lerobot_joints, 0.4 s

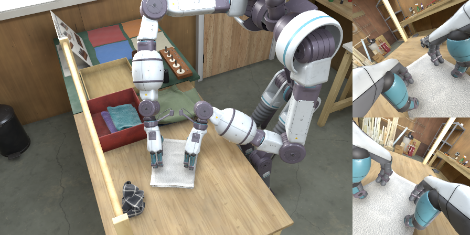R joints 119 11 -144 90 26 3 82, 666 97 31, -8 7 -99, 40 92 3, 46, tips 21 25 153, 30 92 154, 5 91 155. L joints 22 13 -28 122 -27 -108 80, 538 156 31, 10 -4 -99, -52 -85 -2, 46, tips 21 -24 154, 30 -91 155, 6 -91 154. Torso joints 495. Base. Camera 868 1005 1221, -22 -67 -71, -94 35 -4
{"right_j1.pos": 118.6, "right_j2.pos": 11.3, "right_j3.pos": -143.5, "right_j4.pos": 90.4, "right_j5.pos": 25.9, "right_j6.pos": 2.5, "right_j7.pos": 81.7, "right_grip.pos": 39, "right_thumb_x.pos": 21.0, "right_thumb_y.pos": 24.8, "right_thumb_z.pos": 153.2, "right_index_x.pos": 29.7, "right_index_y.pos": 91.5, "right_index_z.pos": 154.3, "right_middle_x.pos": 5.4, "right_middle_y.pos": 91.4, "right_middle_z.pos": 154.8, "left_j1.pos": 22.0, "left_j2.pos": 13.0, "left_j3.pos": -28.3, "left_j4.pos": 122.1, "left_j5.pos": -27.4, "left_j6.pos": -107.8, "left_j7.pos": 79.5, "left_grip.pos": 39, "left_thumb_x.pos": 21.3, "left_thumb_y.pos": -24.5, "left_thumb_z.pos": 153.5, "left_index_x.pos": 29.7, "left_index_y.pos": -91.0, "left_index_z.pos": 154.6, "left_middle_x.pos": 5.9, "left_middle_y.pos": -91.4, "left_middle_z.pos": 154.4, "t1.pos": 495.4, "forward.pos": 0.0, "left.pos": 0.0, "turn_left.pos": 0.0}

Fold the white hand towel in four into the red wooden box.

{"right_j1.pos": 118.2, "right_j2.pos": 11.3, "right_j3.pos": -143.4, "right_j4.pos": 90.2, "right_j5.pos": 25.8, "right_j6.pos": 2.4, "right_j7.pos": 81.6, "right_grip.pos": 39, "right_thumb_x.pos": 21.1, "right_thumb_y.pos": 25.0, "right_thumb_z.pos": 153.2, "right_index_x.pos": 29.7, "right_index_y.pos": 91.6, "right_index_z.pos": 154.3, "right_middle_x.pos": 5.4, "right_middle_y.pos": 90.9, "right_middle_z.pos": 154.8, "left_j1.pos": 21.9, "left_j2.pos": 13.3, "left_j3.pos": -28.2, "left_j4.pos": 122.0, "left_j5.pos": -27.1, "left_j6.pos": -107.3, "left_j7.pos": 79.3, "left_grip.pos": 39, "left_thumb_x.pos": 21.4, "left_thumb_y.pos": -24.3, "left_thumb_z.pos": 153.5, "left_index_x.pos": 29.7, "left_index_y.pos": -91.1, "left_index_z.pos": 154.6, "left_middle_x.pos": 5.9, "left_middle_y.pos": -91.5, "left_middle_z.pos": 154.3, "t1.pos": 495.4, "forward.pos": -0.1, "left.pos": 0.1, "turn_left.pos": 0.0}
